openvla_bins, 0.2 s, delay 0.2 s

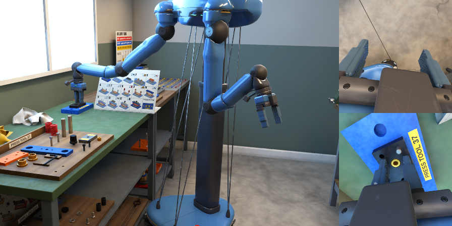R -603 -80 2183, -1 97 25, 89 13 -45, 28. L 444 42 1413, 24 97 -6, -76 15 -64, 94. Base. Camera 1376, 2 -97 -24

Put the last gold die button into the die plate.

135 115 106 129 113 128 75 128 128 128 128 128 128 255 128 128 128
